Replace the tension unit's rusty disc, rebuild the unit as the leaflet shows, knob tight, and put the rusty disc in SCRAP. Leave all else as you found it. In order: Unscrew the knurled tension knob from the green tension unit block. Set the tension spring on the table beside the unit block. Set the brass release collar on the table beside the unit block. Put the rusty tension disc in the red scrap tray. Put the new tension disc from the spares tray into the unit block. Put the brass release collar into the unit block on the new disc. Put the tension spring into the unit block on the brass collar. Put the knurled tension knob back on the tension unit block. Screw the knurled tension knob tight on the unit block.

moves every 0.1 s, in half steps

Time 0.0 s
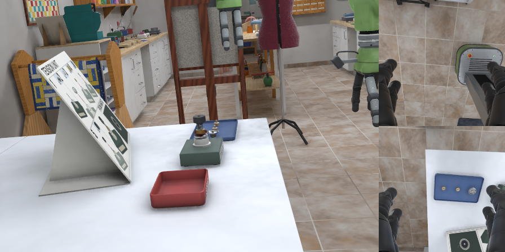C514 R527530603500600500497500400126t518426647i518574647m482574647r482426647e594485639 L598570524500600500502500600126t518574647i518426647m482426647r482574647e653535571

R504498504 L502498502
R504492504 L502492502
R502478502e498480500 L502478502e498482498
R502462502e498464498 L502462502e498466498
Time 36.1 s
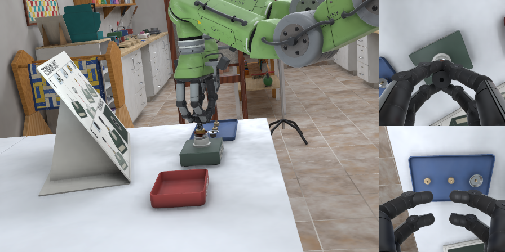C514 R508562593500600500487500401020t518482630i518518630m482518630r482481631e574511555 L499564531501600500453500412000t519506646i518494646m482493646r482506645e553521479

L500498498500390502500
L500498498500392502500
L500496496500390500500
L500496496500390500500
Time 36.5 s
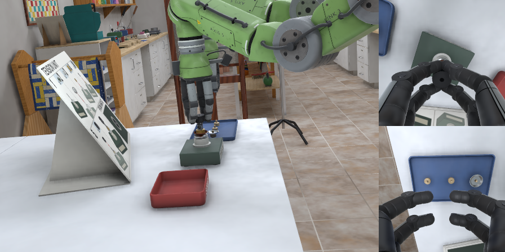C514 R508562593500600500487500401020t518482630i518518630m482518630r482481631e574511555 L499564531501600500534499406000t519506646i518494646m482493646r482506645e552523479

L500498498500390500500
L500498498500392500500
L500498496500392502500
L502498496500390502500
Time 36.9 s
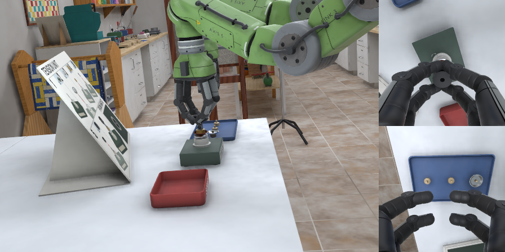C514 R508562593500600500487500401020t518482630i518518630m482518630r482481631e574511555 L499564531500600500592500461000t519506646i518494646m482493646r482506645e552525479

L502498496500398500500
L500498498500436500500
hold
hold
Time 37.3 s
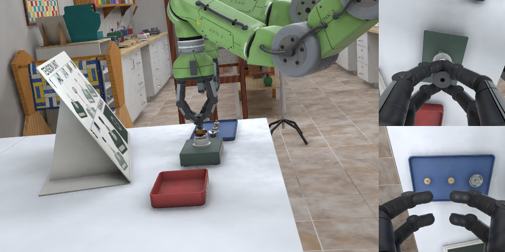C514 R508562593500600500487500401020t518482630i518518630m482518630r482481631e574511555 L499564531500600500600500500000t519506646i518495646m482494645r482506646e552526479

hold
L502498498500510500500t499492496m500511495
L502498498500520500500t499496498i500507497m500506497r500494497
L502498496500522500500t499505500i500496500m500497500r500503500
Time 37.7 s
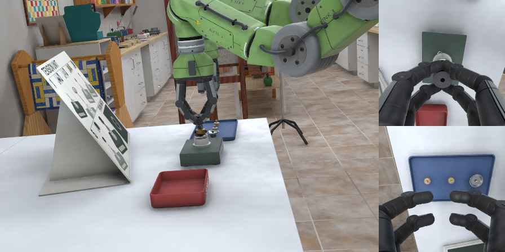C514 R508562593500600500487500401020t518482630i518518630m482518630r482481631e574511555 L499564531500600500600500490000t519506646i518494646m482494645r482507646e552526479

L502498496500524500500t499510501i500489501m500490501r500509501
L502498498500546500500t499510501i500488501m500489501r500510501
L504498498502572500500t499509500i500490501m500491501r500510501
L504498496502592500500t500503499i500496500m500496500r500504500
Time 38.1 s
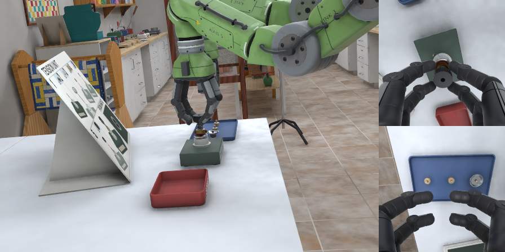C514 R508562593500600500487500401020t518482630i518518630m482518630r482481631e575511555 L499564531500600500587500450019t518518647i518482647m482483646r482518647e552525479

L502498496500604500500t500501500m500499500
L502498498500608500500t500499500i500501500r500499500
L502498498500610500500
L502498498500610500500
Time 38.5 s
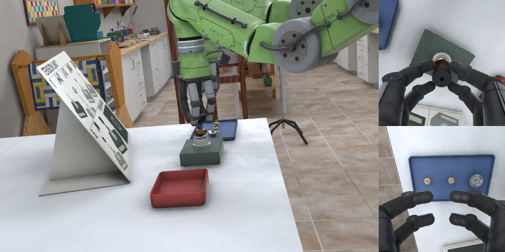C514 R508562593500600500487500401020t518482630i518518630m482518630r482481631e575511555 L499564530500600500522500402019t518517646i518483647m482483646r482517647e552524479

L504498498500610500500
L504498498500610500500
L502498498500608500500
L502498498500608500500
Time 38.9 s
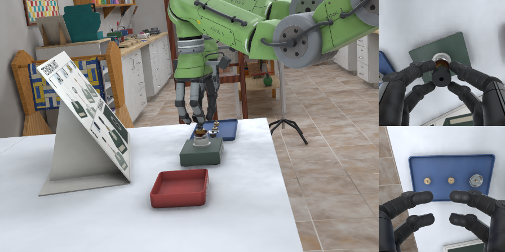C514 R508562593500600500487500401020t518482630i518518630m482518630r482481631e575511555 L499564530500600499443500418018t518517646i518483647m482483646r482517647e553522479

L502498496500610500500
L502498498502610500500
L504500498502608500500
L502498498500608500500
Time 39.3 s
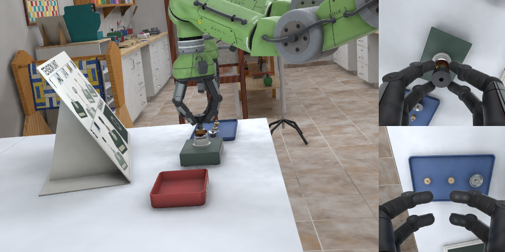C514 R508562593500600500487500401020t518482630i518518630m482518630r482481631e575511555 L499564531500600500401500487018t518517646i518483647m482483646r482517647e553520478

L502498496500610502500
L502498498500610500500
L502498498500608500500
L502498498502608500500
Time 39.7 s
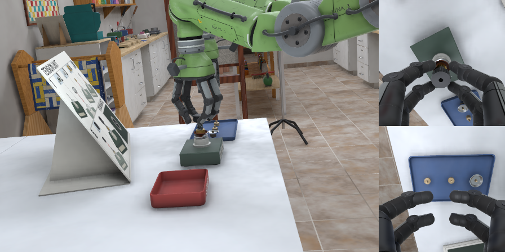C514 R508562593500600500487500401020t518482630i518518630m482518630r482481631e575511555 L499564531500600500424500565018t518517646i518483647m482483646r482517647e554517478

L502498496502610500500
L502498496500610502500
L504498496500608502500
L504498498500608500500
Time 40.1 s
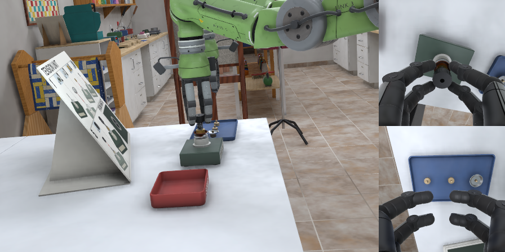C514 R508562593500600500487500401020t518482630i518518630m482518630r482481631e575511555 L499564530500600500497500600018t518517646i518483647m482483646r482517647e554514477

L502498498500610500500
L502498498500610500500
L502498498500608500500
L502498498502608500500
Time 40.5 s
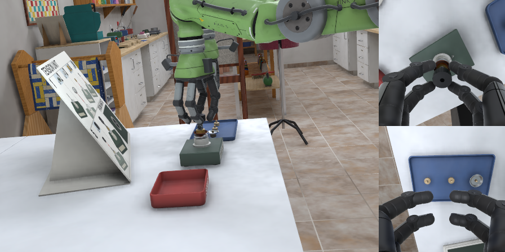C514 R508562593500600500487500401020t518482630i518518630m482518630r482481631e575511555 L499564531500600500572500569018t518517646i518483647m482483646r482517647e555510477

L502498498502602500500
L502498496500564500500
hold
hold
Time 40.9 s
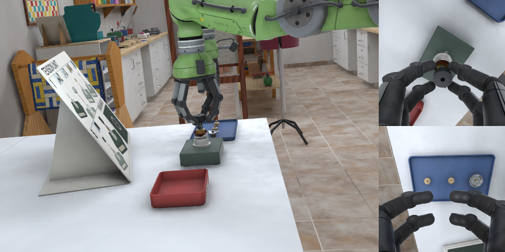C514 R508562593500600500487500401020t518482630i518518630m482518630r482481631e575511555 L499564530500600500593500537018t518517646i518483647m482483646r482517647e555508477

L502498498500500500500
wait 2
L502498498500496500500t500498500i500503500m500502500r500497500
L502498498500492500500t500496500i500505500m500504500r500495500
L502498498500490500500t500496500i500505500m500504500r500495500
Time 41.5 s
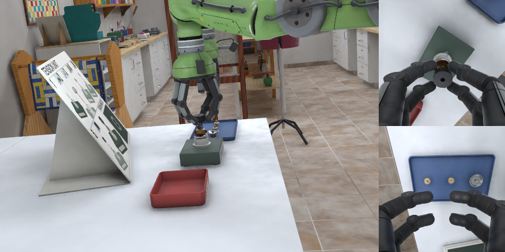C514 R508562593500600500487500401020t518482630i518518630m482518630r482481631e575511555 L499564530500600500592500539014t518515646i518485647m482484646r482515647e555508477

L502498498500490500500t500496500i500505500m500504500r500495500
L502496498502484500500t500496500i500505500m500504500r500495500
L502498498502472502500t500496500i500505500m500504500r500495500
L502498496500448502500t500496500i500506500m500504500r500494500
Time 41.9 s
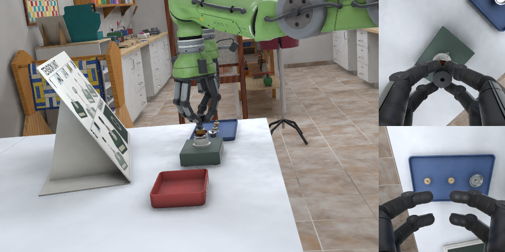C514 R508562593500600500487500401020t518482630i518518630m482518630r482481631e575511555 L499564531500600501586500552004t518511647i518491647m482489646r482510647e555509477

L502498498500424500500t500501500m500505500r500494499
L502500498500406500500t500501500m500505500
L502498498500396500500m500505500
L500498498500392500500t500496499i500506497m500504498r500493497
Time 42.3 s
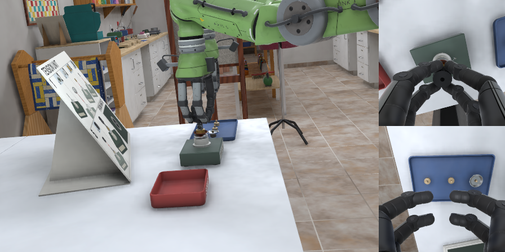C514 R508562593500600500487500401020t518482630i518518630m482518630r482481631e574511555 L499564530500600500534500594002t518511647i518493648m482492647r482508648e555512477

L500500498500390500500t500492497i500511495m500509495r500488495
L500500498500390500500t500489496i500516492m500513493r500484492
L500498498500392500500t500491496i500515493
L500498498500390500500
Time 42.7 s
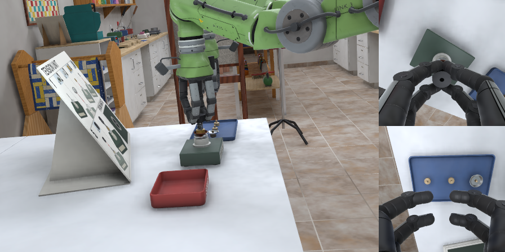C514 R509562593500600500487500401020t518482630i518518630m482518630r482481631e574511555 L499564531500600500454500589000t518507646i518495647m482493646r482506647e554515477

L500498498500390500500
L500498496500390500500
L500498498500390500500
L500498498500392500500
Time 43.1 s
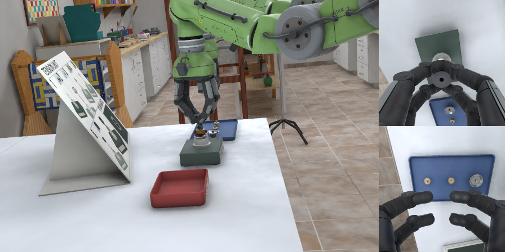C514 R508562593500600500487500401020t518482630i518518630m482518630r482481631e574511555 L499564531500600500403500525000t519507646i518495647m482493646r482506646e554519478

L500498498498390500500
L500498498500390500500
L502498498500392500500
L500498498500390500500
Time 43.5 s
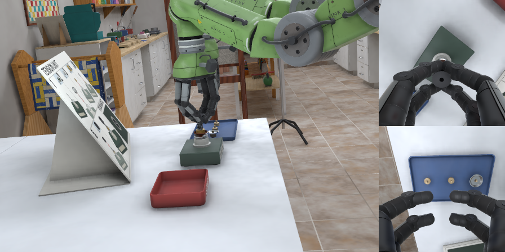C514 R508562593500600500487500401020t518482630i518518630m482518630r482481631e574511555 L499564531500600500416500445000t519507646i518495647m482493646r482506646e553521478

L500498498500390500500
L500498496500392500500
L500498496500390500500
L500498498500390500500
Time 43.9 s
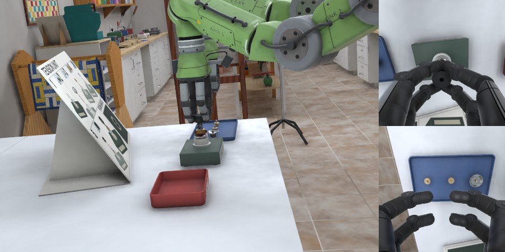C514 R508562593500600500487500401020t518482630i518518630m482518630r482481631e574511555 L499564531501600500485500401000t519507646i518495647m482494646r482506646e552523479

L500498498500390500500
L500498496500390500500
L500498496500390500500
L502498496500392500500
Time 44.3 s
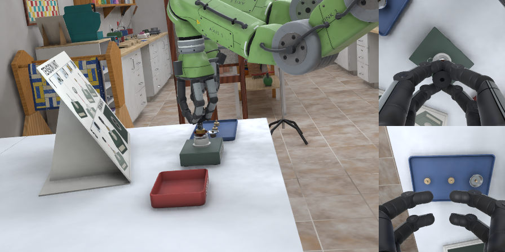C514 R508562593500600500487500401020t518482630i518518630m482518630r482481631e574511555 L499564531501600500563500422000t519507646i518495647m482494646r482506646e552525479

L502498496500390500500
L502498496498390500500
L502498498498398500500
L502498498500436502500
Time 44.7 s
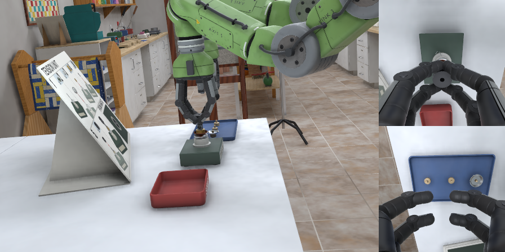C514 R508562593500600500487500401020t518482630i518518630m482518630r482481631e575511555 L499564531501600500600499492000t519507646i518495647m482494646r482506646e552526480

hold
Lt500494498i500512495m500510496r500488495
Lt500495498i500510495m500508496r500490495
L502498498500502500500m500507497r500490496
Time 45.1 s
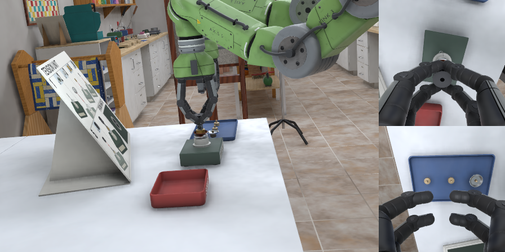C514 R508562593500600500487500401020t518482630i518518630m482518630r482481631e574511555 L499564531500600500600500502000t519507646i518495647m482494646r482506647e552526479

L502500498500510500500t500499499i500505497m500503498r500495497
L502498498500518500500t500505500i500495499m500495500r500504499
L504498498500520500500t500509501i500489500m500490501r500509500
L502498498500524500500t499509501i500489500m500489501r500510500
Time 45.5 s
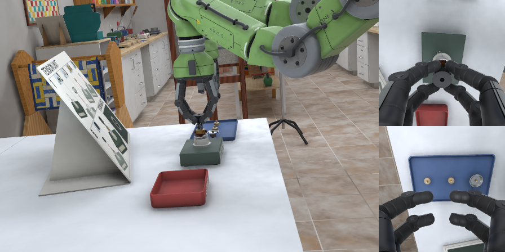C514 R508562593500600500487500401020t518482630i518518630m482518630r482481631e574511555 L499564531500600500600500491005t519512646i518491646m482490646r482510646e552526479

L502498498500546500500i500490501m500490501r500509501
L504498496500572500500t500502500i500496500m500496500r500505500
L504498496500594500500i500499500m500499500r500501500
L502500496500604500500m500501500
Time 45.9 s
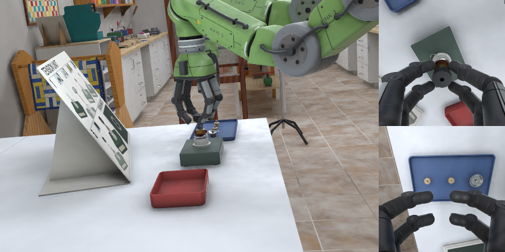C514 R508562593500600500487500401020t518482630i518518630m482518630r482481631e575511555 L499564531500600500576500435019t519517647i518482646m482482647r482518647e552526479

L502498498500608500500r500499500
L502498498500608500500m500501500
L502498498500610500500
L504500498500610500500
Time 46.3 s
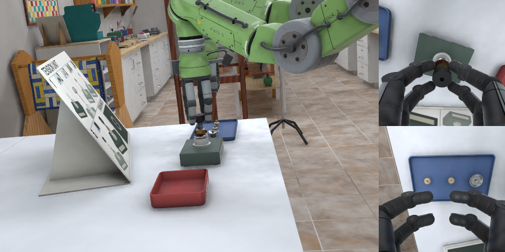C514 R508562593500600500487500401020t518482630i518518630m482518630r482481631e575511555 L499564531500600500504500400019t519517647i518482646m482483647r482517647e553524479

L504498498500610500500
L502498498500610500500
L502498496500610500500
L502498496500608500500
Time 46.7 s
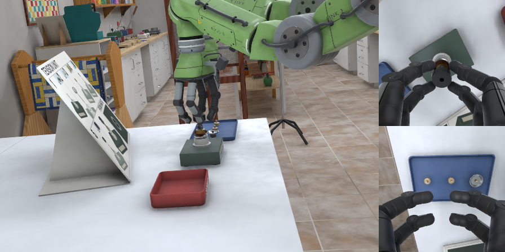C514 R508562593500600500487500401020t518482630i518518630m482518630r482481631e575511555 L499564531500600500428500430019t519517647i518482646m482483647r482517647e553522479

L502498498500610500500
L502498498500610500500
L504498498500610500500
L502498498500608500500
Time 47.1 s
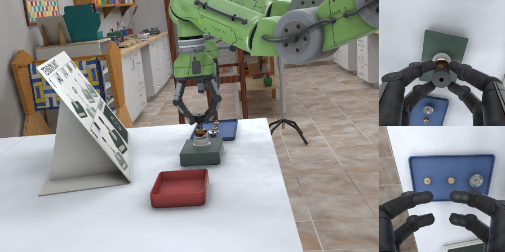C514 R508562593500600500487500401020t518482630i518518630m482518630r482481631e575511555 L499564531500600500400500506019t519517647i518482646m482483647r482517647e553520478

L502498498500608500500
L502498496500610500500
L502498498502608500500
L502500496502610500500
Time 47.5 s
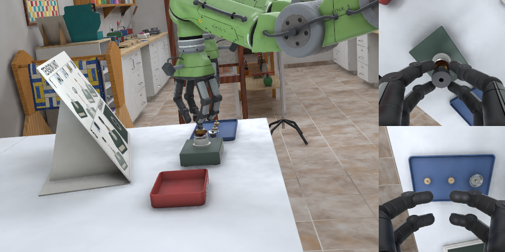C514 R508562593500600500487500401020t518482630i518518630m482518630r482481631e575511555 L499564531500600500437500578019t519517647i518482646m482483647r482517647e554517478

L504498496500610500500
L502498498500608502500
L502498498500608500500
L502498498500610500500
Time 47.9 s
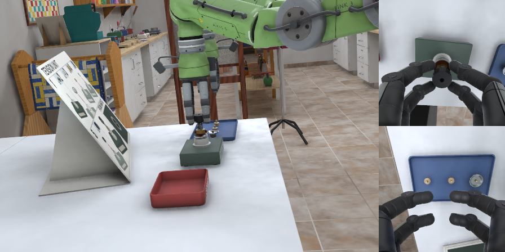C514 R508562593500600500487500401020t518482630i518518630m482518630r482481631e575511555 L499564531500600500516500599019t519517647i518482646m482483647r482517647e554514477

L502498498502610500500
L504500498502610500500
L502498496500608500500
L502498496500602500500
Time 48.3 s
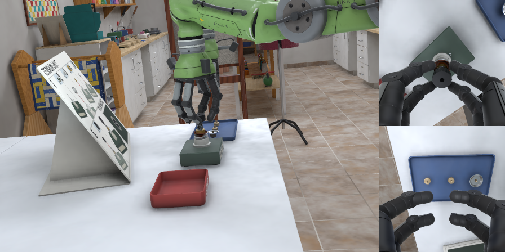C514 R508562593500600500487500401020t518482630i518518630m482518630r482481631e575511555 L499564531500600500583500555019t519517647i518482646m482483647r482517647e555510477

L502498498500564500500
hold
hold
hold
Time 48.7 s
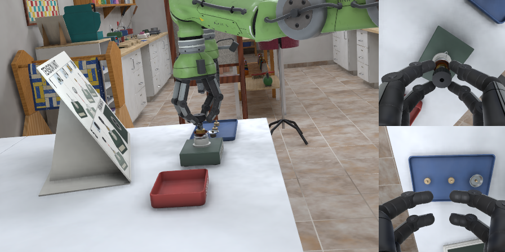C514 R508562593500600500487500401020t518482630i518518630m482518630r482481631e575511555 L499564531500600500592500539019t519517647i518482646m482483647r482517647e555509477

L502496498502496500500t500495500i500505500m500505500r500495500
L502496498502492500500
L502498496500490500500t500495500i500505500m500505500r500495500
L502498496500490500500t500495500i500505500m500505500r500495500
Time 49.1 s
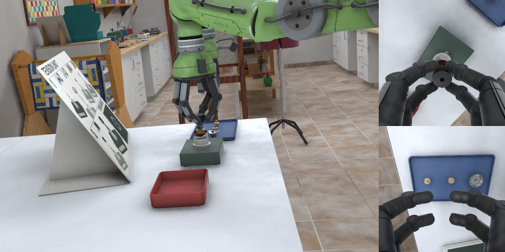C514 R508562593500600500487500401020t518482630i518518630m482518630r482481631e575511555 L499564530500600500590500544008t519512647i518487647m482488647r482512647e555509477

L502498498500484500500t500495500i500505500m500505500r500495500
L502500498500472500500t500495500i500505500m500505500r500495500
L502498498500448500500t500494500i500505500m500506500r500500499
L502498498500426502500t500498499i500503499m500503499r500497499
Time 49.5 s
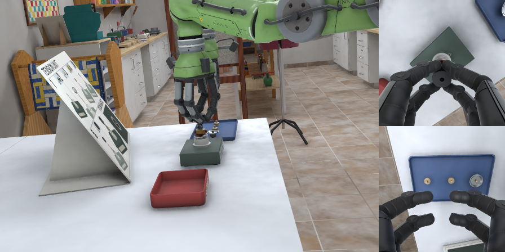C514 R508562593500600500487500401020t518482630i518518630m482518630r482481631e575511555 L499564531500600500572500569000t519507648i518492647m482492648r482510647e555510477

L502500498500408502500t500495497i500507497m500508496r500492497
L502498498500396500500t500493495i500511494m500512493r500487494
L502498498500390500500t499491496i500512494m500513494r500487494
L502498498500390500500m500512494
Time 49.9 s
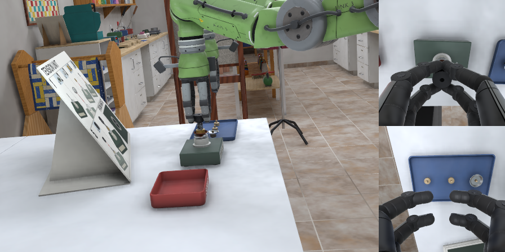C514 R508562593500600500487500401020t518482630i518518630m482518630r482481631e574511555 L499564531500600500502500600000t519506646i518493646m482494646r482507646e554514477

L502496498500392500500r500488495
L502496498500392500500
L502498498500390500500
L502498498500390500500m500512494
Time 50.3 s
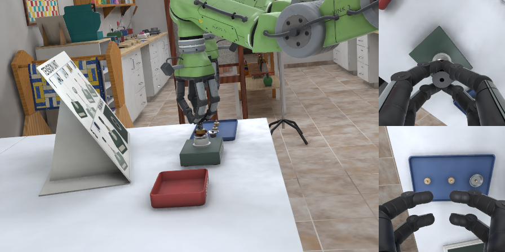C514 R508562593500600500487500401020t518482630i518518630m482518630r482481631e575511555 L499564531500600500427500568000t519506646i518493646m482493646r482506646e554517478

L502498498500390500500
L502498498500390500500
L502498498500392500500
L502498498500392500500i500512494
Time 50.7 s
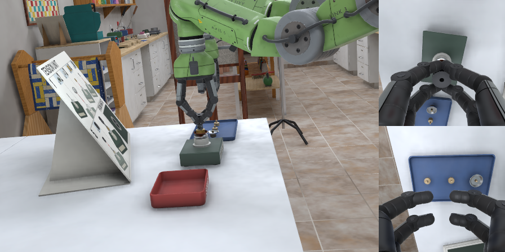C514 R508562593500600500487500401020t518482630i518518630m482518630r482481631e575511555 L499564531500600500400500492000t519506646i518493646m482493646r482506646e554520478

L502498498500390500500
L502498498500390500500
L502498498500390500500
L502498498500392500500
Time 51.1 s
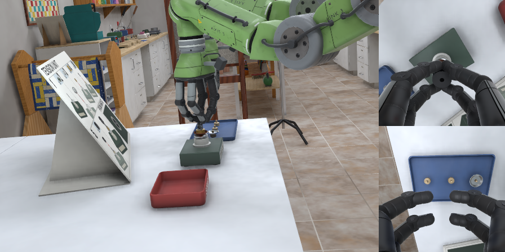C514 R508562593500600500487500401020t518482630i518518630m482518630r482481631e575511555 L499564531500600500431500428000t519506646i518493646m482493646r482506646e553522479

L502498498500390500500
L502498496500390500500
L502498496500392500500
L502498498500392500500
